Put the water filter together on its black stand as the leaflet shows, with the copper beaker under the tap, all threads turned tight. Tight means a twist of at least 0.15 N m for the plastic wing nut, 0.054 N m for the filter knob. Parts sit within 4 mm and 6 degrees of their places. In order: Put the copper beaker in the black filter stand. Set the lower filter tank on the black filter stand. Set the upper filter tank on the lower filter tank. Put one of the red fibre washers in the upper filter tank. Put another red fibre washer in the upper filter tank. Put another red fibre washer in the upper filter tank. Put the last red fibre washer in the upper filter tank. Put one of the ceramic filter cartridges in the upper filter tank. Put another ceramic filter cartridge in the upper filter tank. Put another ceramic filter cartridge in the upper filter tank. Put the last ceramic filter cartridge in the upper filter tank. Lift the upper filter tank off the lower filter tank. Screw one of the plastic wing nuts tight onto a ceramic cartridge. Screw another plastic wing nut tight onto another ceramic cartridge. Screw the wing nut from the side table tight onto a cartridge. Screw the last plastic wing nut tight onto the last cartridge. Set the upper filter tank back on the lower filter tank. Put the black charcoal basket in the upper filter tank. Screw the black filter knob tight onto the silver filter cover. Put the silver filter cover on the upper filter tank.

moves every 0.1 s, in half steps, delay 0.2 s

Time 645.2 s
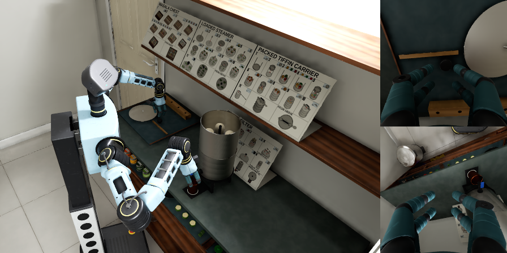C538 R515746470528596510466500594030t519477631i519523631m481523631r481477631e465711398 L461804669500600499444501583035t519526631i519475631m481475631r481526631e397719639

hold
L498498498500500500500
hold
hold
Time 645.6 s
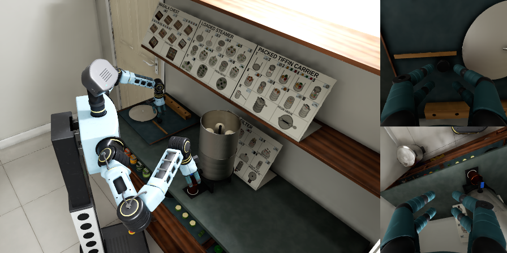C538 R515746470528596510466500594030t519477631i519523631m481523631r481477631e465711398 L461805670500600500443500582035t519526631i519475631m481475631r481526631e397720639

L500510498
L500522498
L502544498
L502560498
L500564498
L500556498
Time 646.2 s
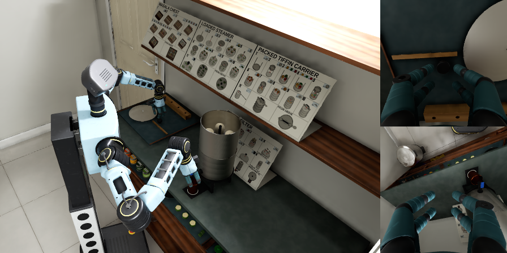C538 R515746469528596510466500594030t519477631i519523631m481523631r481477631e465711398 L461809670500600500443500582035t519526631i519475631m481475631r481526631e399721639

L498538498
L498524498
hold
L498504498
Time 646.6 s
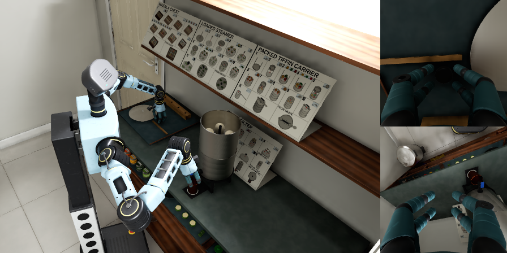C538 R515746470528596510466500594030t519477631i519523631m481523631r481477631e465711398 L461819670500600499443500582035t519526631i519475631m481475631r481526631e403725638

hold
hold
hold
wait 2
L500498498
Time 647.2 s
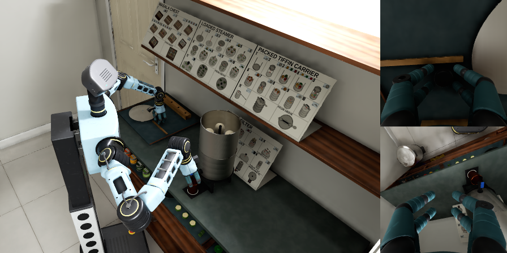C538 R515746470528596510466500594030t519477631i519523631m481523631r481477631e465711398 L461820670500600500443500582035t519526631i519475631m481475631r481526631e404726638

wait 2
Lt500495500i500506500m500505500r500495500
hold
Lt500495500i500506500m500505500r500495500
Lt500495500i500506500m500505500r500495500
Lt500495500i500506500m500505500r500495500
Lt500495500i500506500m500505500r500495500
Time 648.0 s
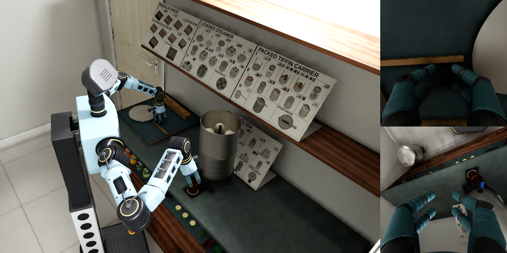C538 R515746470528596510466500594030t519477631i519523631m481523631r481477631e465711398 L461820670500600500443500582025t519521631i519480631m481479631r481521631e404726638

Lt500495500i500506500m500505500r500495500
Lt500495500i500506500m500505500r500499500
Lt500499500i500503499m500502500r500498500
Lt500494497i500511495m500510496r500489496
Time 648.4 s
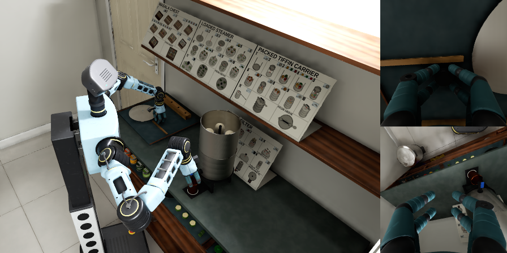C538 R515746470528596510466500594030t519477631i519523631m481523631r481477631e465711398 L461820670500600500443500582014t519516631i519485632m481484631r481517631e404726638

Lt500489494i500519490m500519491r500479491
Lt500485492i500524487m500524487r500475487
Lt500487494m500523488r500476488
Lr500477489
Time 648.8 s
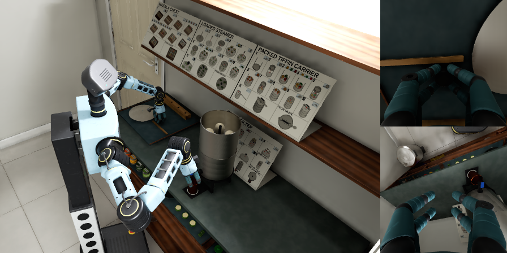C538 R515746470528596510466500594030t519477631i519523631m481523631r481477631e465711398 L461820670500600500443500582008t519513630i519488631m481486631r481515631e404726638

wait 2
L498490498
L498480498
L498460498
L496446500500498500500
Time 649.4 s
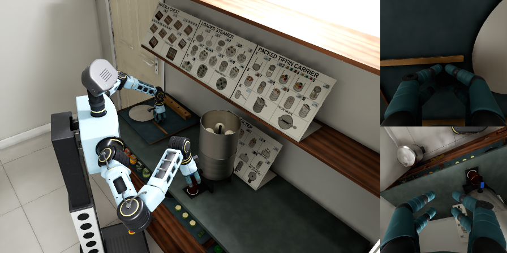C538 R515746470528596510466500594030t519477631i519523631m481523631r481477631e465711398 L461820670500600500443500582003t520510628i519490630m481487630r481515631e404726638

L486436508500490500500
L473438519500478500500
L447454541500456500500
L420474562500432500500
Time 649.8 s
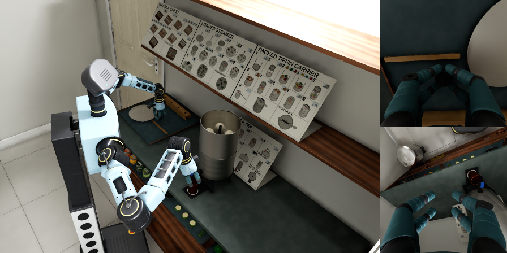C538 R515746470528596510466500594030t519477631i519523631m481523631r481477631e465711398 L461812670500600500442500581003t520510628i519490630m481487630r481515631e400723639

L398494577500412500500
L388504585500404500500
L390510583500406500500
L400510575500416500500
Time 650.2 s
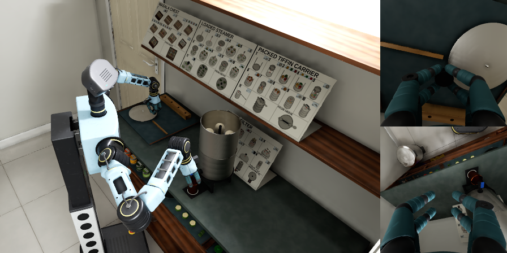C538 R515746469528596510466500594030t519477631i519523631m481523631r481477631e465711398 L450807679500600500418500558003t520510628i519490630m481487630r481515631e392720639

L424508556500434500500
L447504539500454502500
L471500519
L486498508502490502500
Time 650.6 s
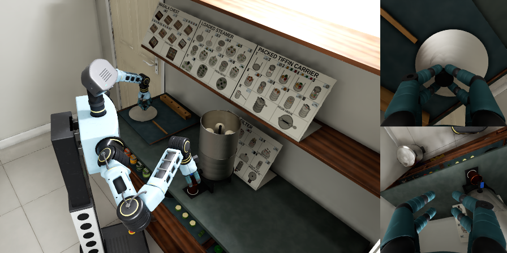C538 R515746470528596510466500594030t519477631i519523631m481523631r481477631e465711398 L433809692501600499401501510003t520510628i519490630m481487630r481515631e388721639

L496498500
hold
hold
hold
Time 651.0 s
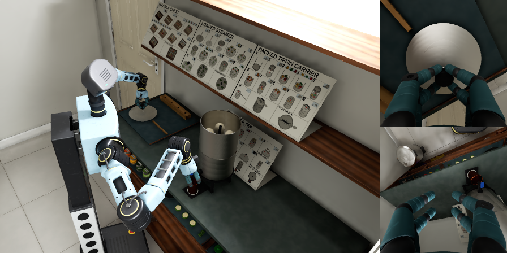C538 R515746470528596510466500594030t519477631i519523631m481523631r481477631e465711398 L429809695500600500400500499003t520510628i519490630m481487630r481515631e388721639

L498504498
L498508496
L498512496
L500512496
L500512496
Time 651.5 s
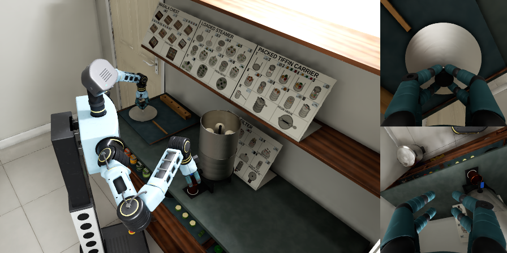C538 R515746470528596510466500594030t519477631i519523631m481523631r481477631e465711398 L429810694500600500400500500003t520510628i519490630m481487630r481515631e389721639

L500510496
L498510498
L498508498
L498508498
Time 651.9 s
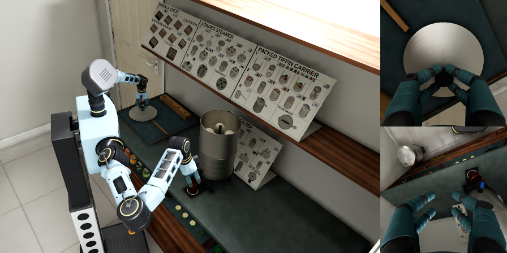C538 R515746470528596510466500594030t519477631i519523631m481523631r481477631e465711398 L429812694500600500400500500003t520510628i519490630m481487630r481515631e389722639

L498498498
hold
hold
hold
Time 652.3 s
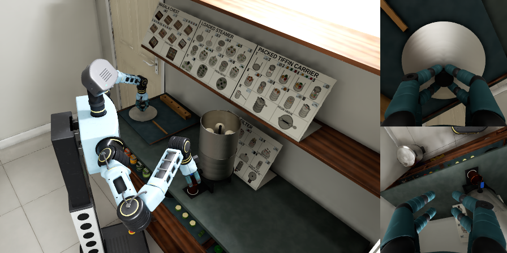C538 R515746470528596510466500594030t519477631i519523631m481523631r481477631e465711398 L429813694500600500400500500003t520510628i519490630m481487630r481515631e390723639

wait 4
L500500498
hold
L500502498
L498502498
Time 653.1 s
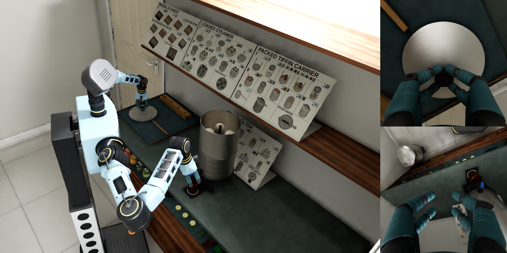C538 R515746470528596510466500594030t519477631i519523631m481523631r481477631e465711398 L429813694500600500400500500003t520510628i519490630m481487630r481515631e390722639

L498502498
L498502498
hold
L500502498
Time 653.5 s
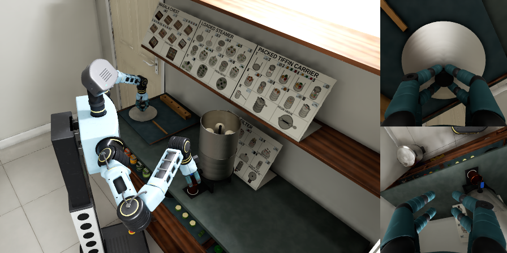C538 R515746470528596510466500594030t519477631i519523631m481523631r481477631e465711398 L429814694500600500400500500003t520510628i519490630m481487630r481515631e390723639

L498502498
L498502498
L498502498
L498502498
